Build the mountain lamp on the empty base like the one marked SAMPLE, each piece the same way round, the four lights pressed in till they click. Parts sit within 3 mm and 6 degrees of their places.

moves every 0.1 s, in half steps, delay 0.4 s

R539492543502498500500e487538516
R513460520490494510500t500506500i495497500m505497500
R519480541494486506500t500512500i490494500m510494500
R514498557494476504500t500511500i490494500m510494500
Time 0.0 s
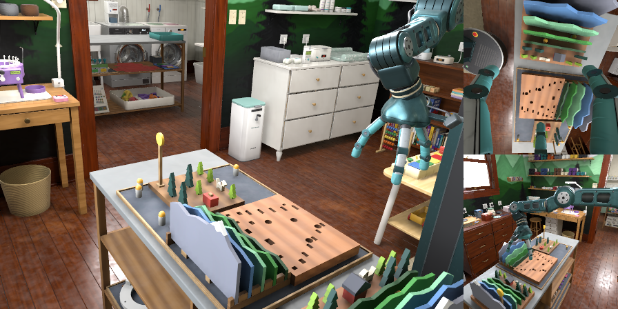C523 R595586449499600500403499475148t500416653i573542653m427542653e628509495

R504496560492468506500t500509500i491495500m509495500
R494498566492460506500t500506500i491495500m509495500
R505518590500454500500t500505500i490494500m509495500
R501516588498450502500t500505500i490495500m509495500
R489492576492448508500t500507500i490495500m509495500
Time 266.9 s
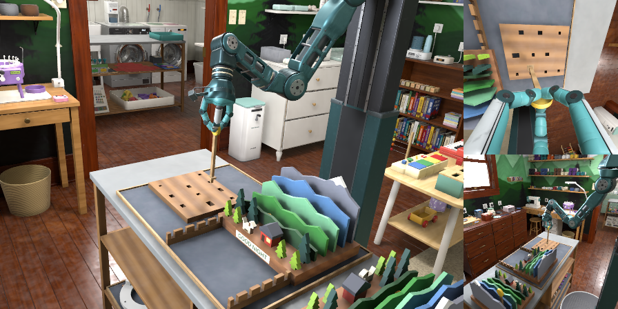C523 R500599534490598519493481598003t500494648i506504648m486508652e558572567

R586506493500498498500
R568512494
R548520498500498498500
R528524499502498498500
R512524500502498498500
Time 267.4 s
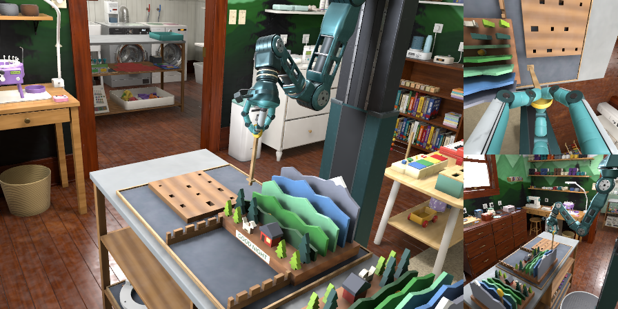C523 R529598532489598519493481598003t500494648i506504648m486508652e576578572

R502516500
R500506500
hold
hold
R500500500500498498500
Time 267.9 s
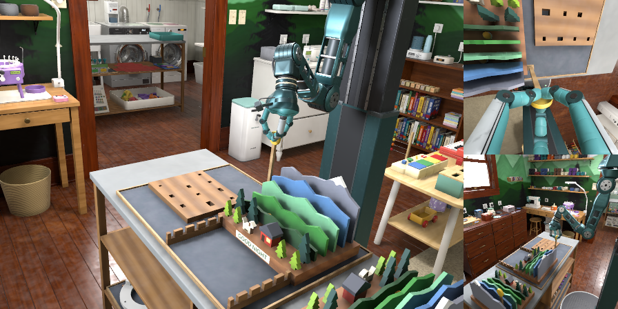C523 R539603531490598520491480597003t500494648i506504648m486508652e582580576

R500500500502496496500
R498500498504496498500
R498500498504498498500
hold
R502500498
R508500490
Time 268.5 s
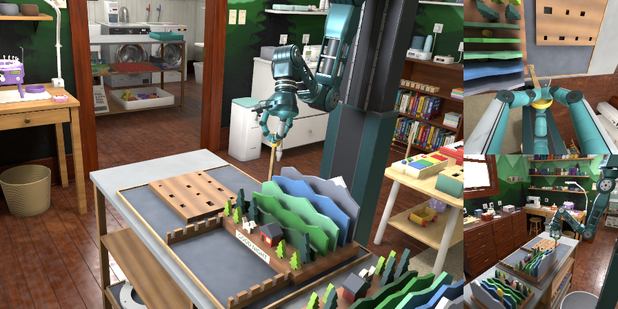C523 R539604531491598520489479597003t500494648i506504648m486508652e582580575

R517500479
R523500467
R529500459
R531500457
R531498459500498500500
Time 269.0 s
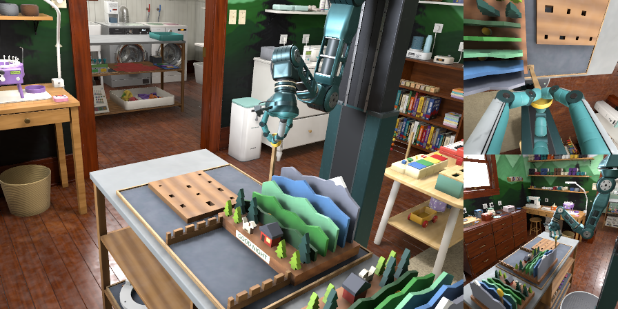C523 R540604530492597521488478597003t500494648i506504648m486508652e581579574

R525498467
R519500477
R510500486
hold
hold
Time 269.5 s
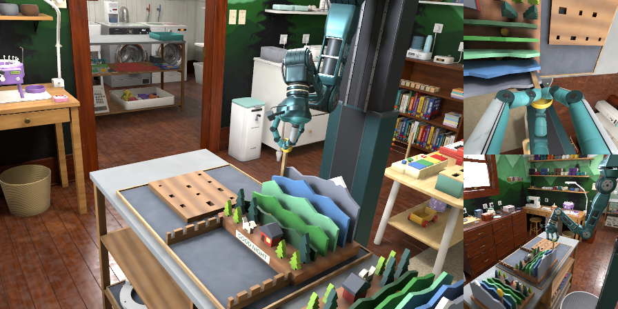C523 R548604519491597522487477596003t500494648i506504648m486508652e581579569

hold
R498502502
R498504500
R500506500
R500506500
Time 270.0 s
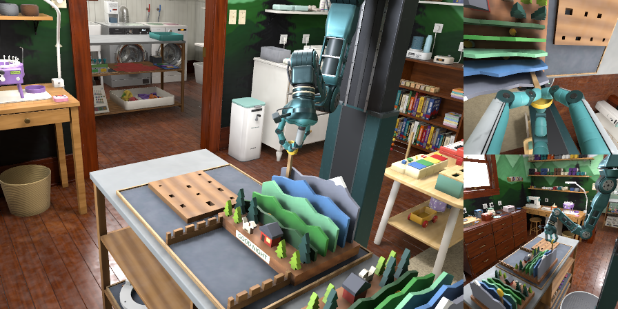C523 R549604517491597522487477597003t500494648i506504648m486508652e581579569

R500508500
R500510500
R500510500
R500510500
R500510502
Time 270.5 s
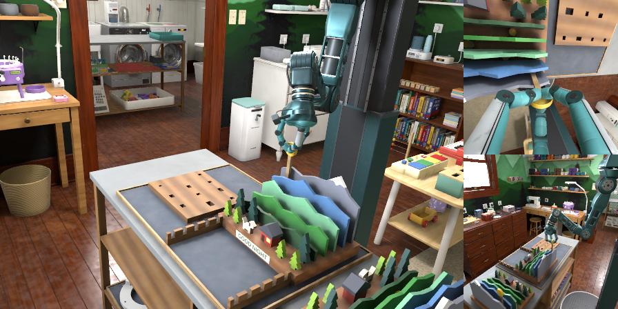C523 R549605517492597522487477597003t500494648i506504648m486508652e582579569

R500510500
R500510500
R500510500
R500508500
R500504500
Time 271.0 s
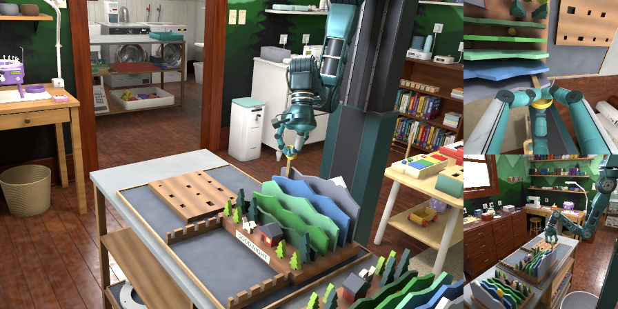C523 R549608517492597522487477597003t500494648i506504648m486508652e582579571

R500502500
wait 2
Rt500514490i479488482m531482476
Rt500504497i490494492m520489487
Rt500489503i506504501m502499497
Rt500482504i515509504m493504500
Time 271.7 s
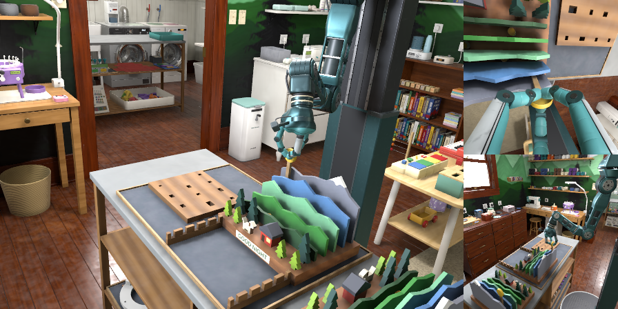C523 R549610517491597522487477597003t500494648i506504648m486508652e583579571

Rt500481505i517510505m492505501
Rt500487503i515508504m492505501
Rt500496501i505503502m496502501
Rt500501500i500500501m499500500
R500496500i498499500
R500490500
R500480500
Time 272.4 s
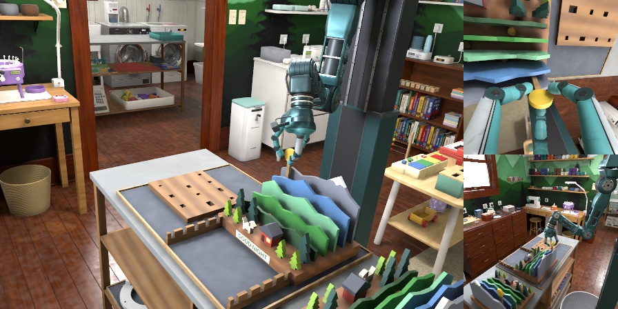C523 R549610517492597522487477597036t500473653i523513652m478513652e583579571

R500470500
R500472500
R500484500
hold
hold
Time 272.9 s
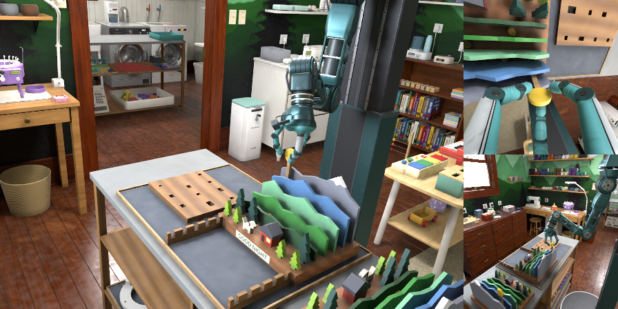C523 R549608517491597522487477597034t500475653i522513653m478513652e582579571

R500486500t500499500i501501500m499501500
R502470502t500493500i506503500m494503500
R512470510t500492500i507504500m493504500
R525480525498500500500
R537494541
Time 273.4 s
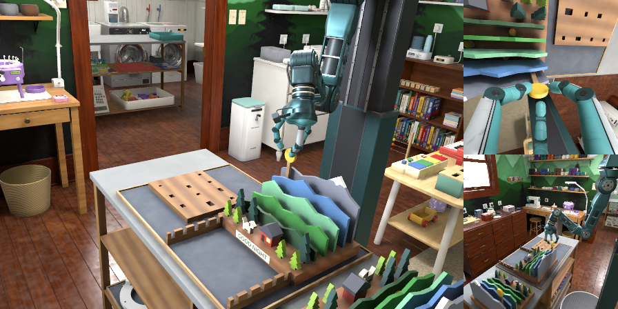C523 R549604517492597522487477597034t500475653i522513653m478513652e581579568

R544502554
R544510562
R538516561
R530516551502500500500
R523512539
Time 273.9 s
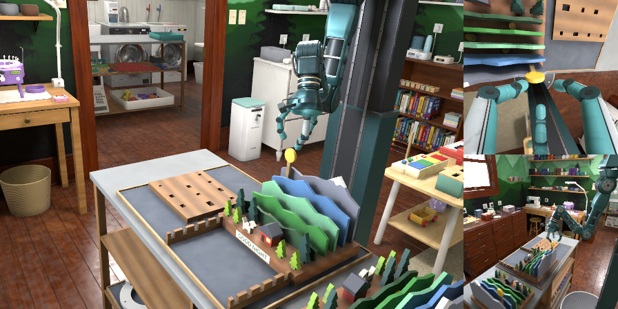C523 R554598522491598520487479597050t500467653i529517653m471517652e583579571

R511506520
R504502506
hold
hold
hold
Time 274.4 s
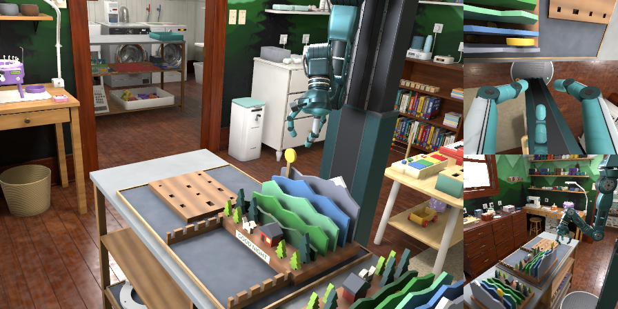C523 R564602537491597521487478597050t500467653i529517653m471517652e593580588

hold
hold
hold
hold
hold
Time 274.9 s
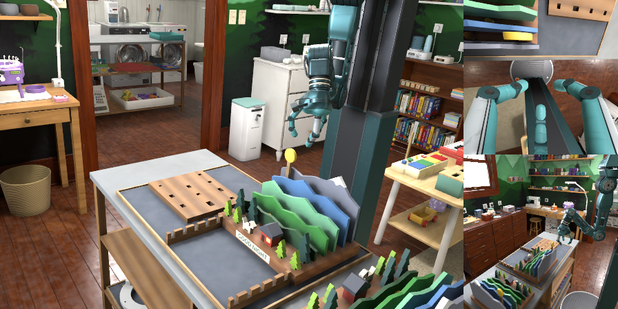C523 R564602537491597521487478597051t500467653i529517653m471517652e593580588

hold
hold
hold
hold
hold
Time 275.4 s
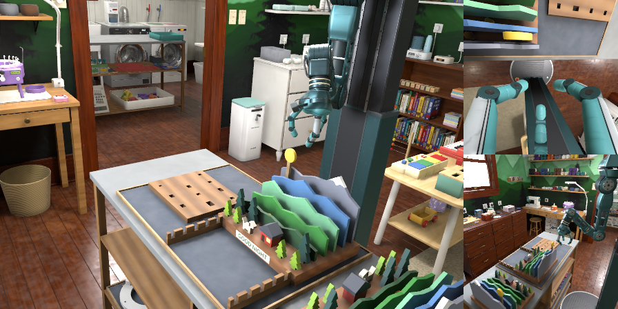C523 R564602537491597521487478597051t500467653i529517653m471517652e593580588

done
